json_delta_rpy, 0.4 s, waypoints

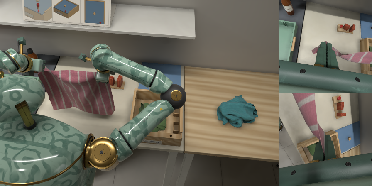R 441 -154 350, 40 11 -91, 91 4 41, 2. L 419 118 380, 67 -4 -74, -2 -100 4, 2. Base. Camera -340 -425 1213, 64 10 -77, 18 -98 2

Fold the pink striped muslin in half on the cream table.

{"right": {"position": {"x": -20.3, "y": -6.0, "z": -6.1}, "rotation": {"roll": -4.7, "pitch": 1.5, "yaw": -1.0}, "grip": 0.00}, "left": {"position": {"x": -31.8, "y": -1.6, "z": -3.9}, "rotation": {"roll": 1.7, "pitch": 2.6, "yaw": 3.7}, "grip": 0.00}}
